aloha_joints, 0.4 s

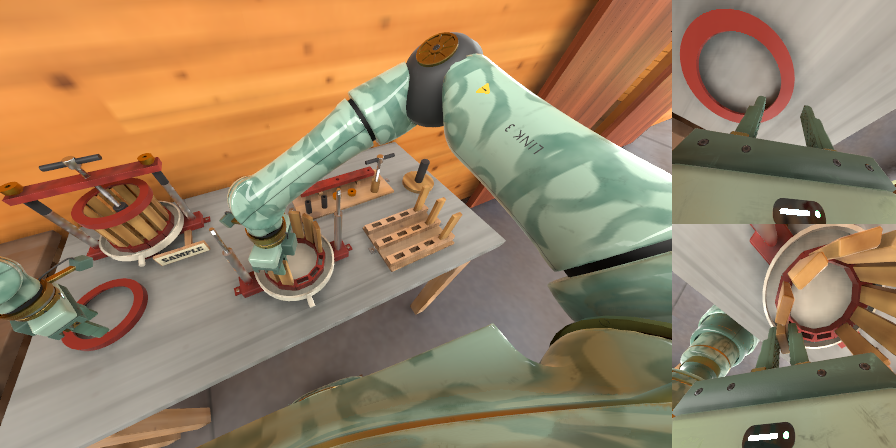R joints 108 3 -122 97 118 -68 42, 402 15 931, 0 0 -100, 91 -41 0, 14. L joints 71 69 -88 92 103 -82 -7, 436 441 862, -1 1 -100, -81 -58 0, 50. Torso joints 359. Base. Camera 130 -24 1389, 59 -20 -78, -32 -95 0
[1.235, 1.205, -1.542, 1.598, 1.801, -1.427, -0.118, 0.45, 1.879, 0.048, -2.124, 1.698, 2.059, -1.191, 0.729, 0.12, 0.359, 0.000, 0.000, 0.000]

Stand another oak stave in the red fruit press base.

[1.235, 1.205, -1.542, 1.598, 1.801, -1.428, -0.118, 0.45, 1.880, 0.047, -2.124, 1.698, 2.061, -1.192, 0.730, 0.26, 0.359, 0.000, 0.000, 0.000]
